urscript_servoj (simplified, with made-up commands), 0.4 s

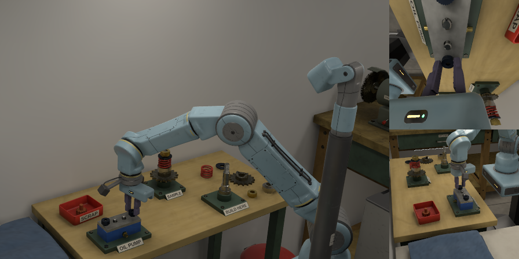R joints -48 39 -12 83 -9 68 90, 502 378 84, 0 1 -100, 97 24 1, 23. Torso joints 449. Base. Camera -824 1228 1029, 71 -58 -40, -61 -79 6
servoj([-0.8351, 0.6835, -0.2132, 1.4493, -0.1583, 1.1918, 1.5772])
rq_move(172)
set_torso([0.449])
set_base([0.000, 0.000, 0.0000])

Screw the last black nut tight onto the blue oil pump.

servoj([-0.9766, 0.7022, -0.4667, 1.4900, 0.0305, 1.2033, 2.3923])
rq_move(255)
set_base([0.000, 0.000, 0.0001])
